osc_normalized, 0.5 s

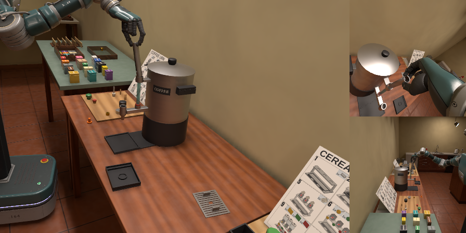R 602 -455 435, 19 -15 -97, 81 -53 24, 14, tips 15 33 124, 23 63 125, 6 62 125, -10 43 56, -22 42 51. Base. Camera 448 -1479 656, 29 85 -45, 96 -27 12

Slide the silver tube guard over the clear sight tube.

[0.035, -0.023, -0.013, 0.065, 0.087, 0.000, 0.99, 0.000, 0.000, 0.000, 0.000, 0.000, 0.000, 0.000, 0.000, 0.000, 0.000, 0.000, 0.000, 0.000, 0.000, 0.000, 0.000, 0.000, 0.000]
